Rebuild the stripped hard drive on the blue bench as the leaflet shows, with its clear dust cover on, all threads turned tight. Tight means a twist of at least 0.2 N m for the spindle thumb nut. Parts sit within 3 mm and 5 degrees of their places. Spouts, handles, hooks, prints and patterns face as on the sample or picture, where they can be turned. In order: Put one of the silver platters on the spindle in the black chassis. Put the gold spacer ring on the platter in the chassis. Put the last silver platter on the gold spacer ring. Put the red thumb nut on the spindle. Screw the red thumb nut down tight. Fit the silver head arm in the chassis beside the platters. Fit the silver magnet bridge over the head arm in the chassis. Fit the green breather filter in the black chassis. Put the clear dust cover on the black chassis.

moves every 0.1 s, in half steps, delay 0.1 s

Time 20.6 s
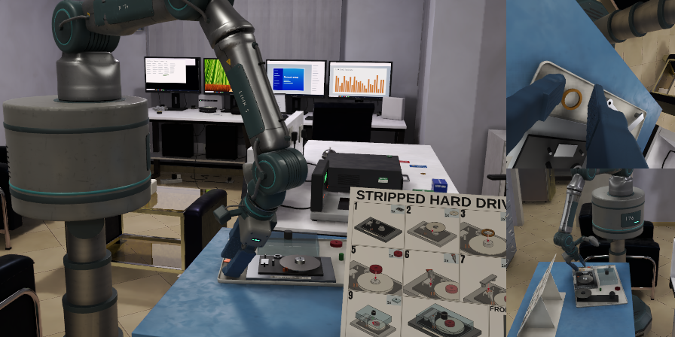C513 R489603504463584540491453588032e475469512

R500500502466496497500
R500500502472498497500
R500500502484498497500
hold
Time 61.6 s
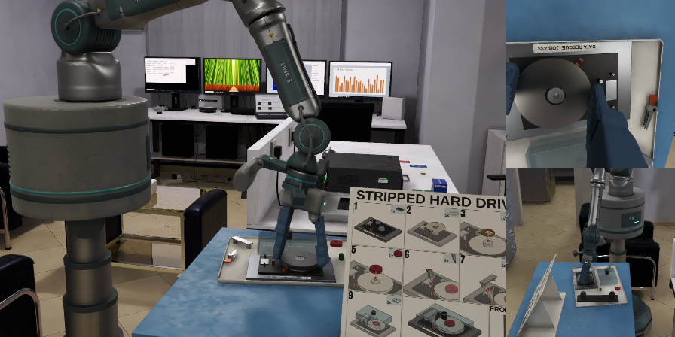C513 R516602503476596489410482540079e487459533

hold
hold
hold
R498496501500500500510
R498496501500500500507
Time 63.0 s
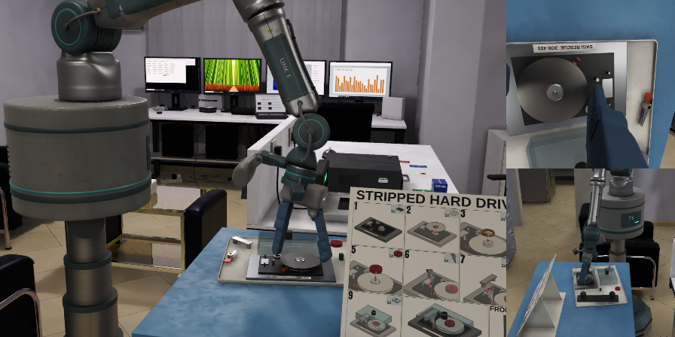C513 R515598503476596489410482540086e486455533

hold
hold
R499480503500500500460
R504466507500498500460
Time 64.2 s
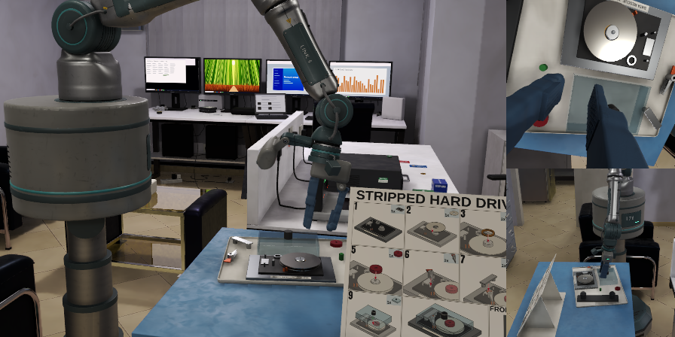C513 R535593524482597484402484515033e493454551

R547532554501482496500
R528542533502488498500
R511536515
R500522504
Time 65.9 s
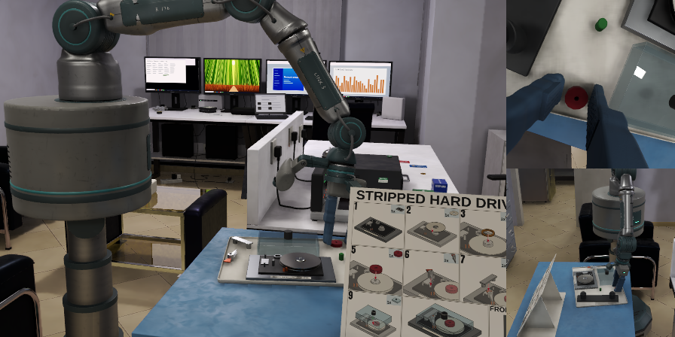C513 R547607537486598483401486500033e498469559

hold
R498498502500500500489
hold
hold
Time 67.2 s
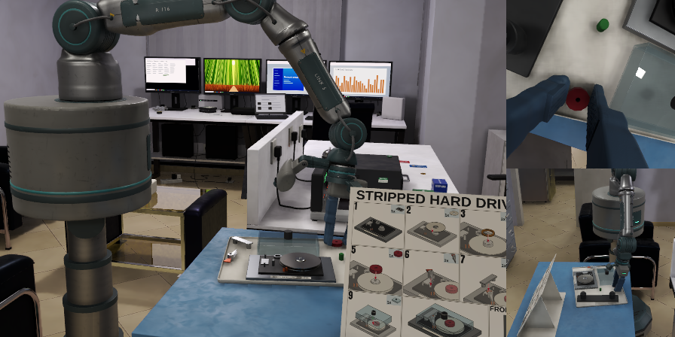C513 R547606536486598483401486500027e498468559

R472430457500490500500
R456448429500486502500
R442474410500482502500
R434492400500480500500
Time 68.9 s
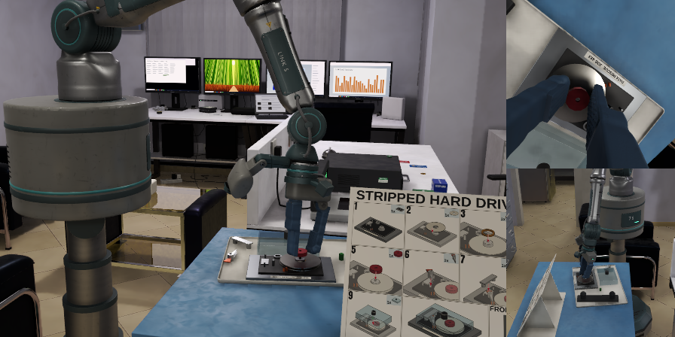C513 R523598498492598480405486473027e485454533

R498508501
R498504501
R498502501
R498502501
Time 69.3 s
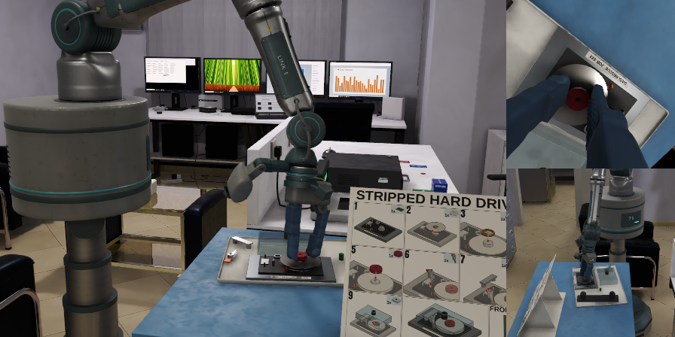C513 R523600498492598480405487473027e486455533

hold
R498500501500500500504
hold
hold
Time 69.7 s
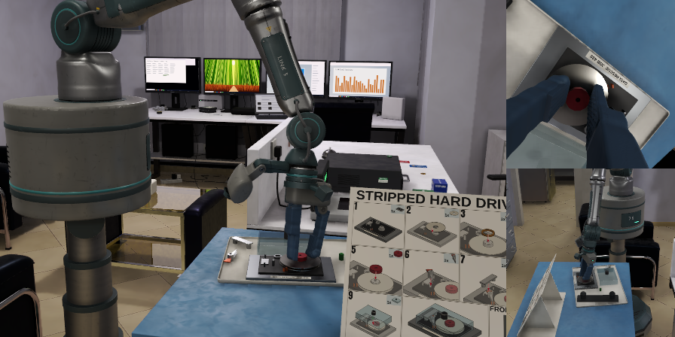C513 R523601498492598480405487473027e486455533

hold
hold
hold
R498498501500500500510
R498494501500500500507
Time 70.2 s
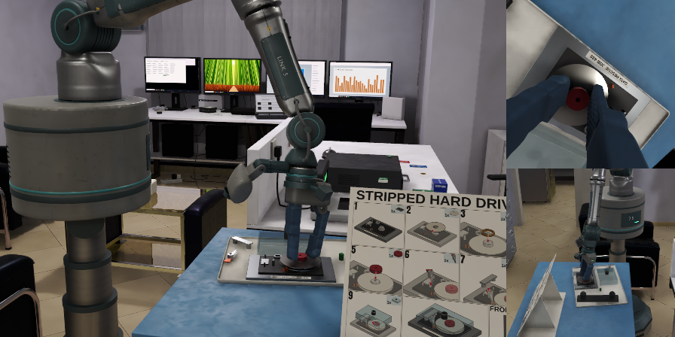C513 R523601498492598480405487473031e486455533

R496484501
R494476501
R485482494
R478496489
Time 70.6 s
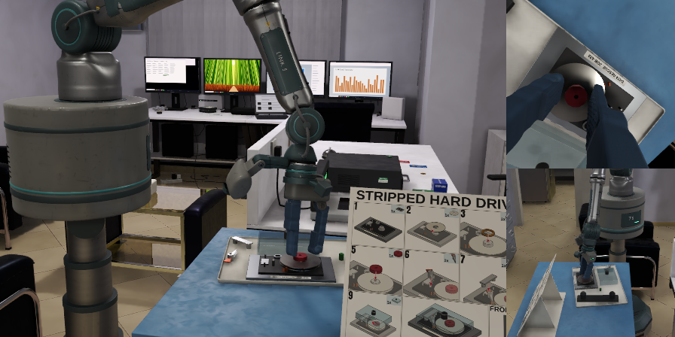C513 R522598497493598480405487473034e485453533

R480506481
R488506474
R483502477
R472500487
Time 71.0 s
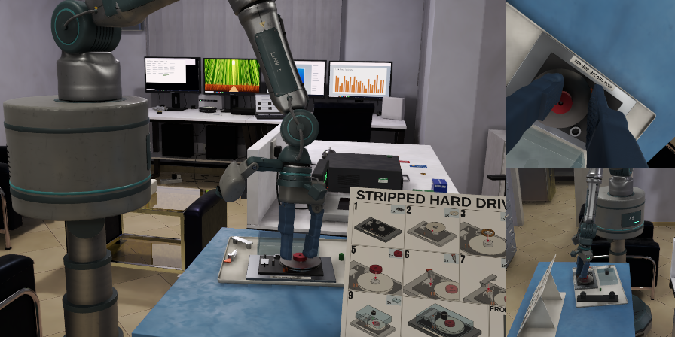C513 R519599493493598480405487473034e483453530

R468500503
R470500513
R481500526
R494500532
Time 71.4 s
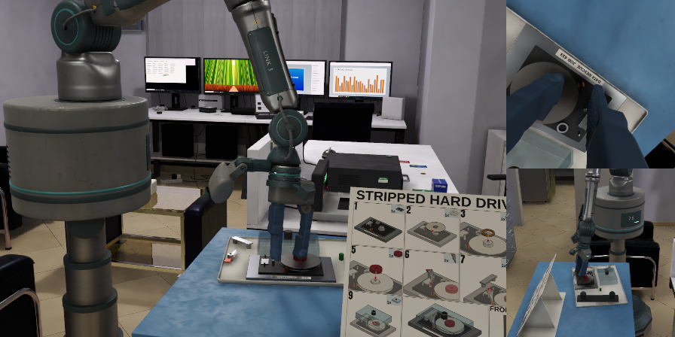C513 R514599493493598480405488473034e482451528

R512500528
R522500518
R526500502
R523500489
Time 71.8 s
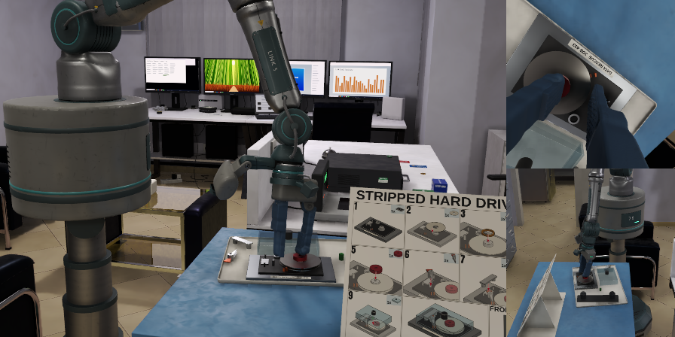C513 R517599498493598480405487473033e483451532

R514502477
R499502471
R483502475
R471500485
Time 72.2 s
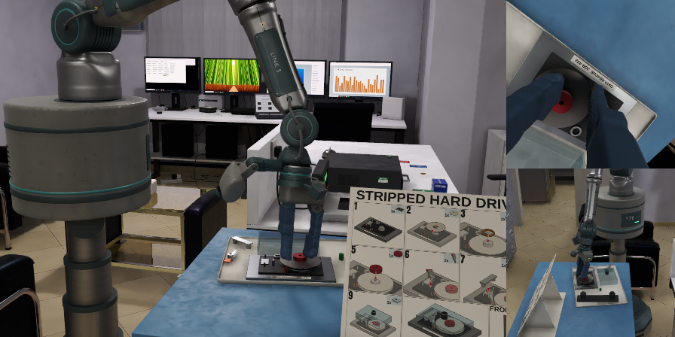C513 R519599493493598481405488472034e483453530

R467500500
R469500515
R483500527
R496500532
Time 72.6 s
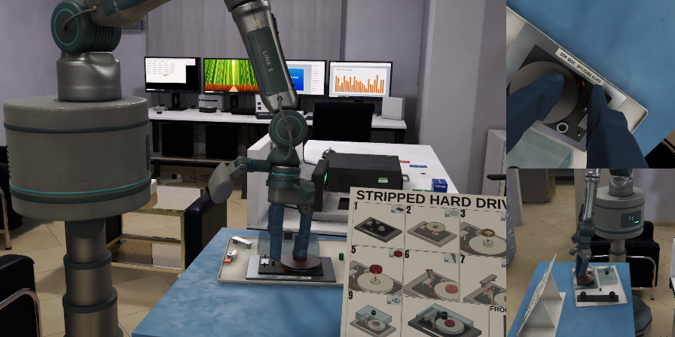C513 R513599494493598481405488473034e482451528

R512500528
R522500518
R526500502
R524502487
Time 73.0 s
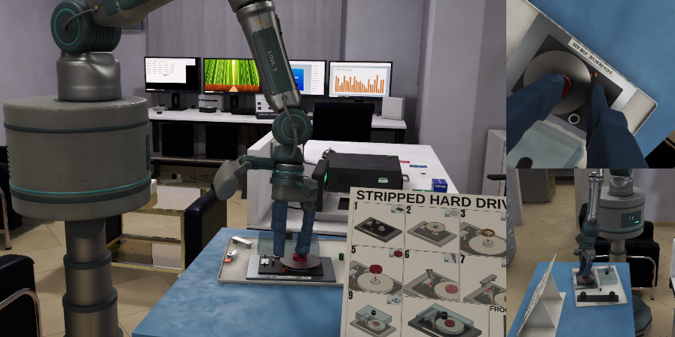C513 R517599498493598480405487473033e483451532

R512502476
R499502471
R484502473
R473502483
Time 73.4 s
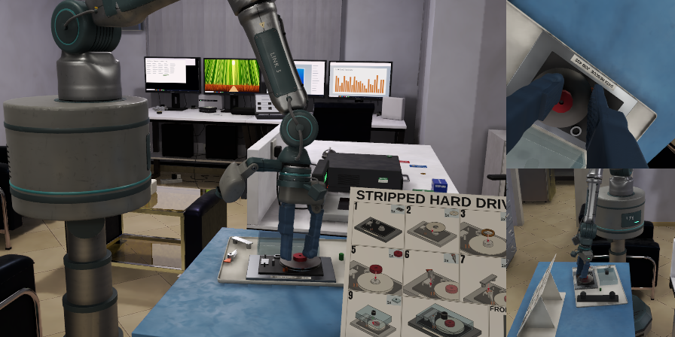C513 R519599493493598481405488472034e483453530

R467500500
R469500515
R481500526
R492500531
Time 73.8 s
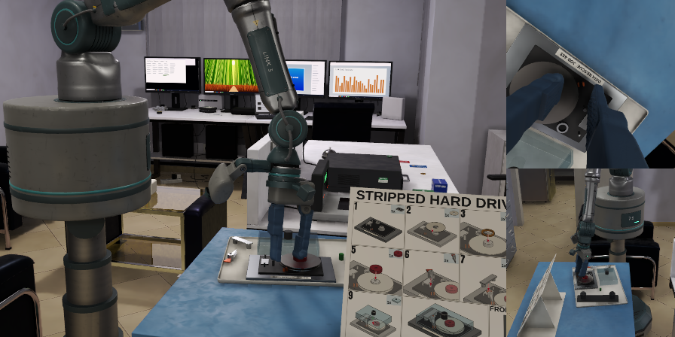C513 R514599494493598480405488473034e482451528

R499500520
hold
hold
R510500509
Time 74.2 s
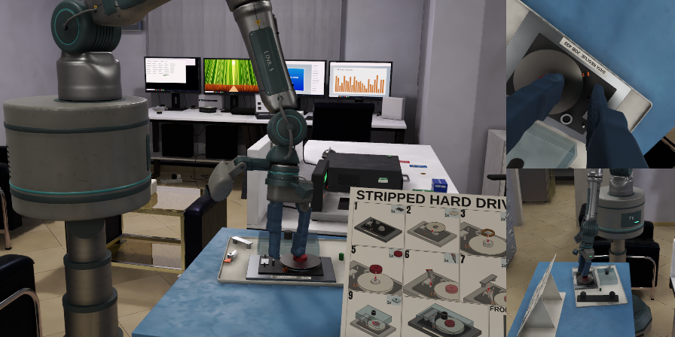C513 R513599497493598480405487473034e482451530

R522500511
R528500503
R526502488
R514502475
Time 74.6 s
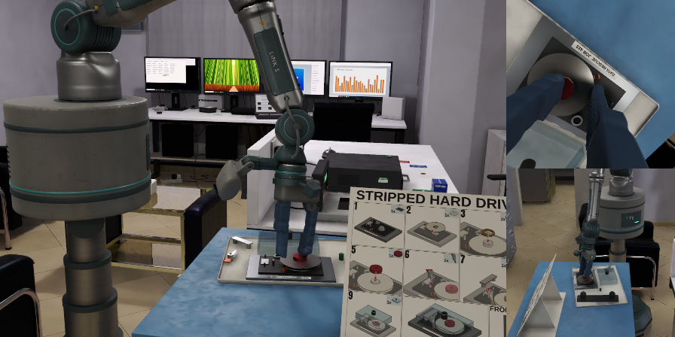C513 R518599498493598480405487472034e484452532

R499502469
R484502473
R473502485
R467500500
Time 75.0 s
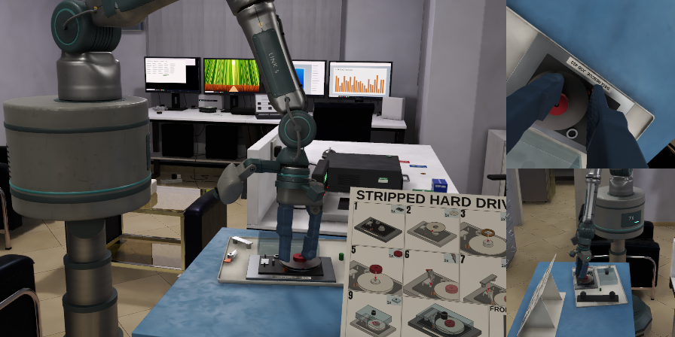C513 R518599492493598481405488472034e483454529

R469500515
R481500526
R494500532
R512502526
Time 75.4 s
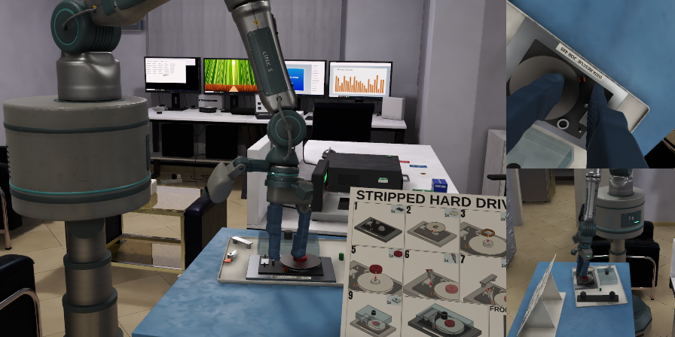C513 R513599495493598480405488473034e482451529

R522502518
R526500502
R524500487
R514502475
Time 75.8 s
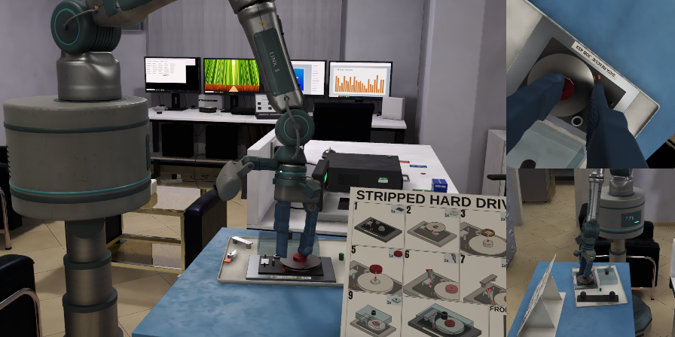C513 R518599497493598480405487473034e484452532

R499502469
R483502475
R473502485
R467500500
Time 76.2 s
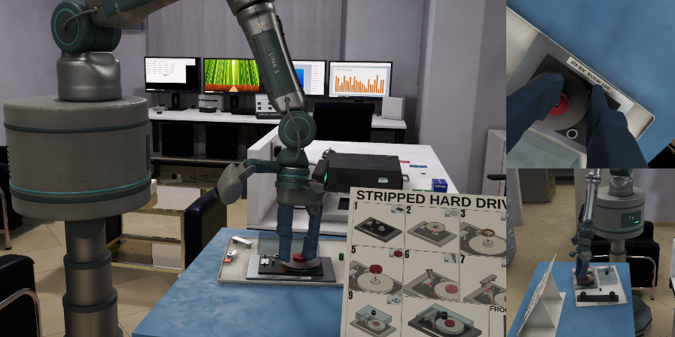C513 R518599492493598481405488472034e483454529

R469500515
R481500526
R494500532
R510500525
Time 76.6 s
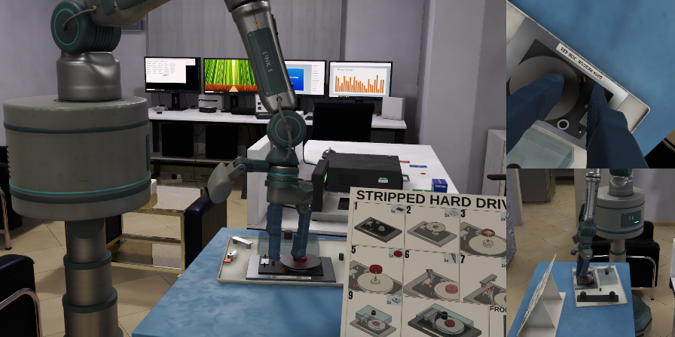C513 R513599495493598480404488473034e482451529

R522500518
R526500502
R525500490
R515494489
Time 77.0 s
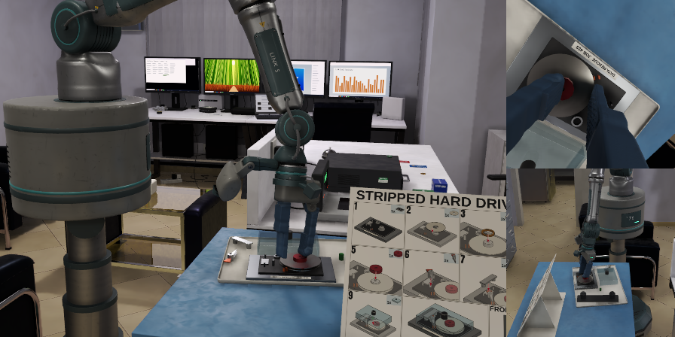C513 R518599497493598480405487473034e484452532

R507490496
R511490505
R518494511
R512502509
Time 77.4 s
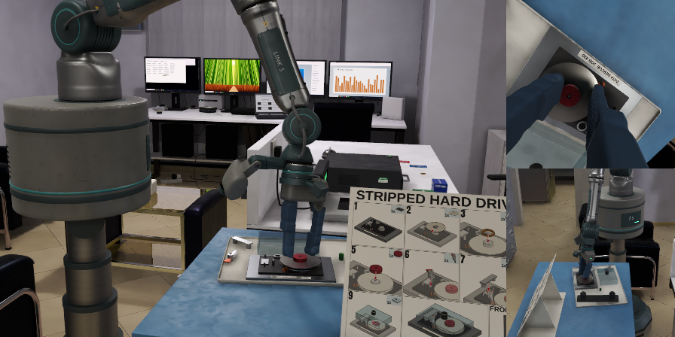C513 R521598497492598480405487473034e484453532

R503510505
R500510500
R500506500
R500502502
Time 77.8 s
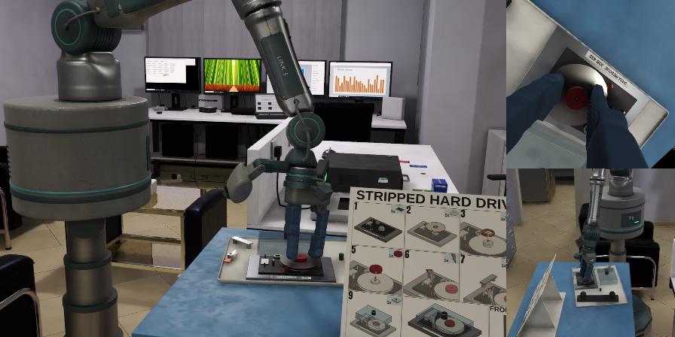C513 R523601497492598480405487473034e486455533

hold
hold
R498498501500500500484
hold
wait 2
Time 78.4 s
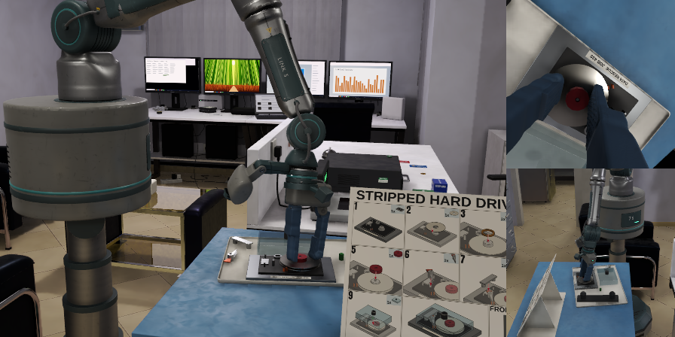C513 R523601498492598480405487473030e486456533

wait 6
R496496501
hold
hold
R493496504500522500500
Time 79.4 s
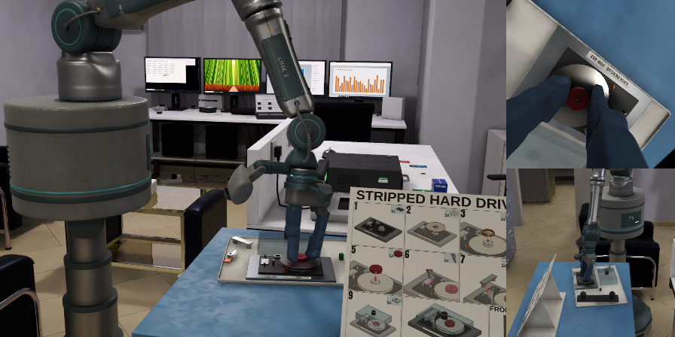C513 R523601498492598480405487473026e486456533

R490496506500546500500
R491496506500554500500
R491496507500554500500
R492496506500550500500
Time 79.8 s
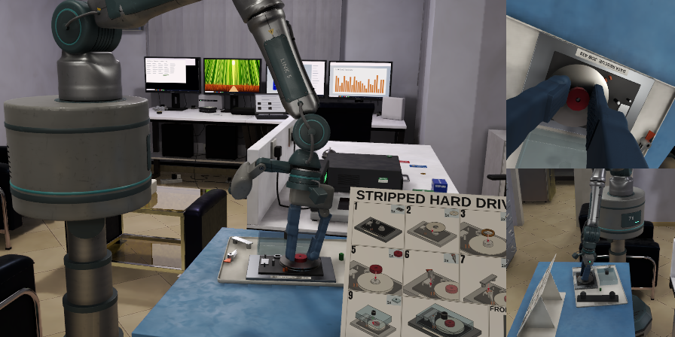C513 R522601499486598483401487503026e486457533

R493498507500544498500
R493498506500538498500
R493498506500532500500
R493498505500520500500
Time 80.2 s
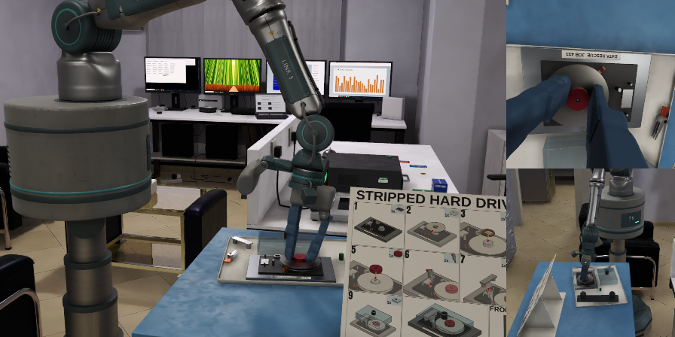C513 R522601500483598488407487533026e486459532

hold
R494498501
hold
R494498501501504502500
R495498503501516502500
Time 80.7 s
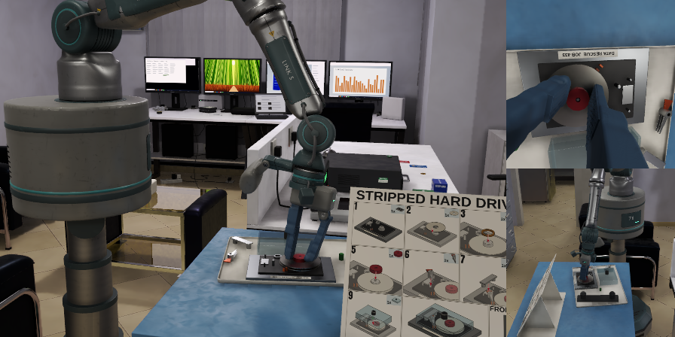C513 R522601500482598489409488539026e486459532

R494498505500530500500
R494498506500536500500
R494498506500532500500
R495498503500520500500
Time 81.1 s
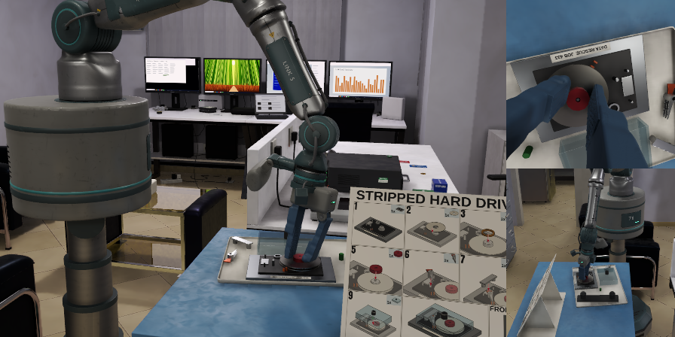C513 R522601501480598493418487557026e486460532

R494498502
hold
hold
R493498501498500501510
R493498501498500501508
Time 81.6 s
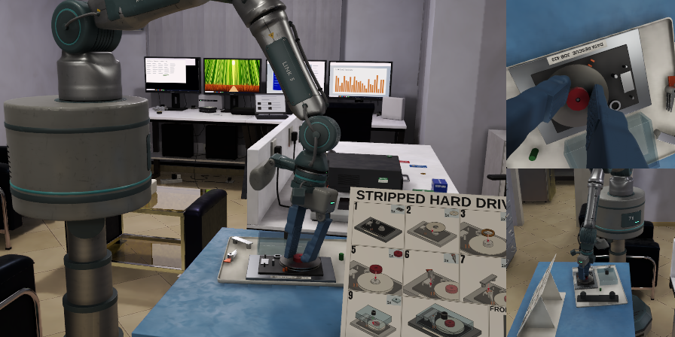C513 R522601501480598494422487561026e486460531

hold
hold
hold
R501496502
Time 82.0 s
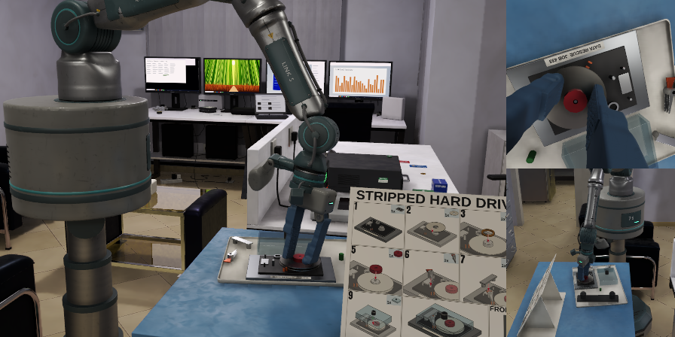C513 R521601501479598494422487561034e486460531

R498490501
R496480501
R497476497500482500500
R500486494500448500500
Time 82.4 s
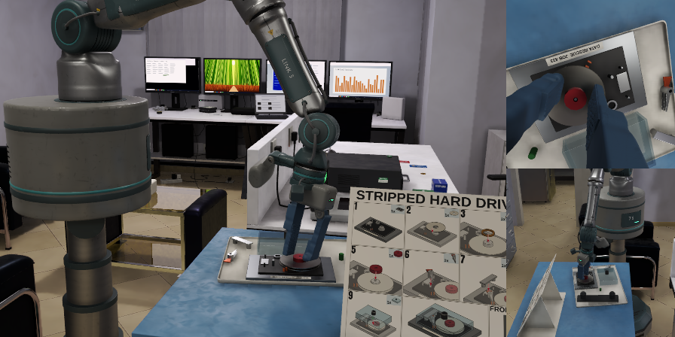C513 R521598501480598493419487557034e486458532

R504496492500424500500
R504498491500418500500
R505496490500416500500
R502496491500416500500
